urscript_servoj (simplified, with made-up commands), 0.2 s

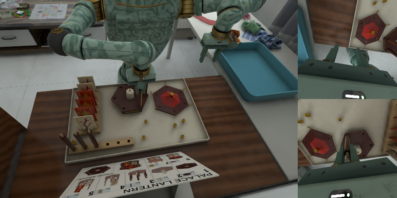R joints 108 24 -89 98 -123 113 35, 508 -71 159, 0 0 -100, 4 -100 0, 17. L joints 139 57 -108 119 149 -113 92, 438 255 249, 0 1 -100, -9 -100 -1, 52. Torso joints 214. Base. Camera 954 -164 721, -57 17 -80, 20 98 7
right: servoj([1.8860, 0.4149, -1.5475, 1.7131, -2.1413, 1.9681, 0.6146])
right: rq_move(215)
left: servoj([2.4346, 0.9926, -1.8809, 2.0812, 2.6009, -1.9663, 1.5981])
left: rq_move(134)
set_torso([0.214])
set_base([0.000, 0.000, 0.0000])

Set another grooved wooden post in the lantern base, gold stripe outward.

right: servoj([1.8698, 0.4180, -1.5512, 1.7165, -2.1482, 1.9543, 0.6219])
right: rq_move(254)
set_base([0.000, 0.000, 0.0001])
